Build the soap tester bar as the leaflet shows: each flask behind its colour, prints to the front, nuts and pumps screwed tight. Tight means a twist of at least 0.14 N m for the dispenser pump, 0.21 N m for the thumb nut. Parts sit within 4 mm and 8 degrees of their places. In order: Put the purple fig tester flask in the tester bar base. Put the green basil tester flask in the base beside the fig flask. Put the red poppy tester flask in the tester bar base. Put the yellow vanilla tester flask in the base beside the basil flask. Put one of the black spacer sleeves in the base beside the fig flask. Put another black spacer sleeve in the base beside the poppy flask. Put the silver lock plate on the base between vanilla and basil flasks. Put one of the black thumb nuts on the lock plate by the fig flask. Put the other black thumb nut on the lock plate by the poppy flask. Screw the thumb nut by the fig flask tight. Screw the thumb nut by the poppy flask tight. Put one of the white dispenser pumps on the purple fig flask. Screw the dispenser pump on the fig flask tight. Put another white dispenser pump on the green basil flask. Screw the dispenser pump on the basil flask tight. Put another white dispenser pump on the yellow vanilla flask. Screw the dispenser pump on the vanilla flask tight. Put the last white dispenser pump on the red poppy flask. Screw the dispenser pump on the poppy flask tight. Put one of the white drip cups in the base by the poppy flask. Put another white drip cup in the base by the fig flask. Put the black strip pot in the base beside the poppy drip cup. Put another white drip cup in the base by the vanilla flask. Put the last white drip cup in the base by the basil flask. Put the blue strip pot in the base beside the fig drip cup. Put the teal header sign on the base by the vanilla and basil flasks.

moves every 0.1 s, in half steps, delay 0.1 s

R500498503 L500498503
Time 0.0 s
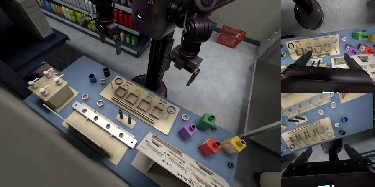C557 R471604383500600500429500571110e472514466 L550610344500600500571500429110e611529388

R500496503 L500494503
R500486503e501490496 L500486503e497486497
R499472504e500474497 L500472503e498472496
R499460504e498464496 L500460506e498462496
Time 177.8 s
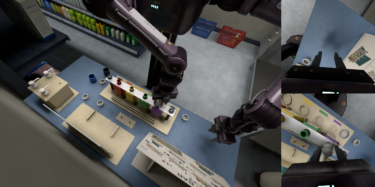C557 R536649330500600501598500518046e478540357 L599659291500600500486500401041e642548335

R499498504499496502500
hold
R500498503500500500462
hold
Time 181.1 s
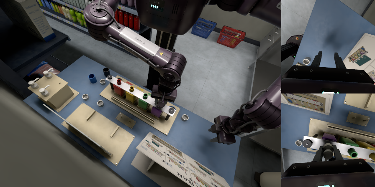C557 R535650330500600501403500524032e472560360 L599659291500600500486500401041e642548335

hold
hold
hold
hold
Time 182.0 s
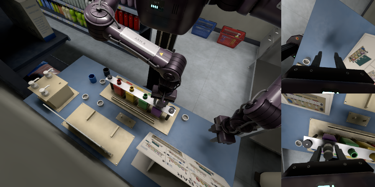C557 R535650330500600501403500524045e472560360 L599659291500600500486500401041e642548335

R499442502498494499500e498450490
R497442503500486500500e498430490
R483446504500482500500e488430495
R462458507500484500500e472440502
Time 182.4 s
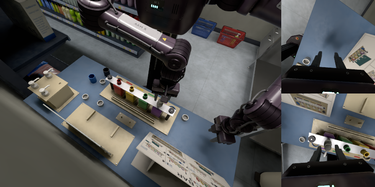C557 R535638330500600500401500517045e471550358 L599660291500600500486500401041e642548335

R428476510500496500500e447442512
R402490513500506500500e427460524
R383496516500512500500e408482537
R375500516501514498500e404494547
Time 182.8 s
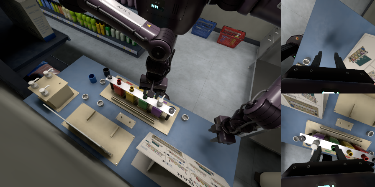C557 R518633331500600500401500516045e459538361 L599660291500600500486500401041e642548335

R373500515500514500500e409492554
R375500516502516501503e419492557
R378500516502518501500e427494561
R376500515500520500500e434496564
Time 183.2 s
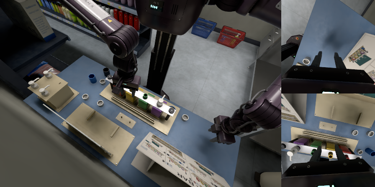C557 R490633334500600500404500527045e438536373 L599660291500600500486500401041e642548335

R375498514500522500500e440496567
R373500515500522500500e446498569
R373500515499522502500e455498567
R375500516500520503500e463498561
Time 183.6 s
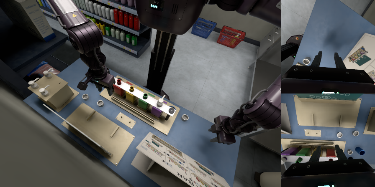C557 R463633336501600500410501543048e423535389 L599660291500600500486500401041e642548335

R376498515500518500500e471498555
R375500516500516500500
R373502515500514500500
R373500515500512500503
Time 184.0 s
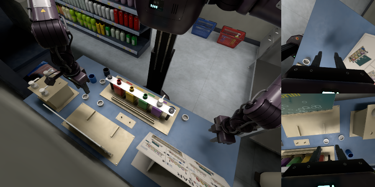C557 R435634339501600500416500554048e416534403 L599660291500600500486500401041e642548335

R375500516500512503500e493500520
R376500515500512503500e498498509
R375498514500512500500e500500500
R378500513500512500500
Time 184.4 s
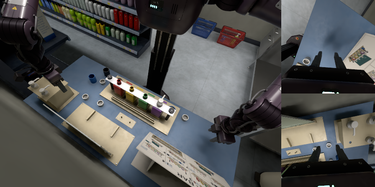C557 R407634342500600500422500562051e413535410 L599659291500600500486500401041e642548335

R388500514499512502500
R402502513499510502500
R426510510
R452520506
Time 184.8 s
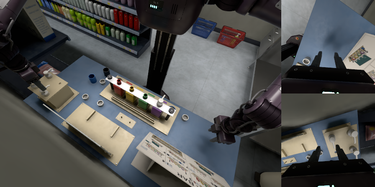C557 R383635344501600500427501568051e414537407 L599659291500600500486500401041e642548335

R478524504500502503500
R495522503
R503512503500500500500
R503502503
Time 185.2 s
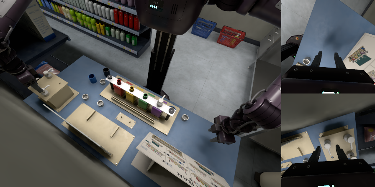C557 R379640344500600500427500569051e415540404 L599659291500600500486500401041e642548336

hold
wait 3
R506498502
hold
hold
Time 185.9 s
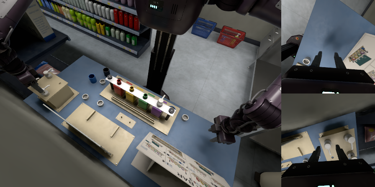C557 R379640344500600500427500568051e415540404 L599659291500600500486500401041e642548336

hold
R504516501
R507534501500498500500
R506546502
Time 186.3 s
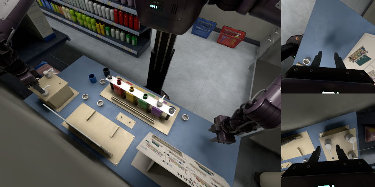C557 R380642344500600500427500568051e415541403 L599659291500600500486500401041e642548336

R503550503
R503544503
R502532504499500502460
R502516501499500502460
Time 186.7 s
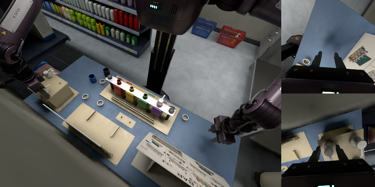C557 R380653344500600500426500568051e417547400 L599659291500600500486500401041e642548336

R502504501500500500460
R502498501500500500460
R502500504500500500466
hold
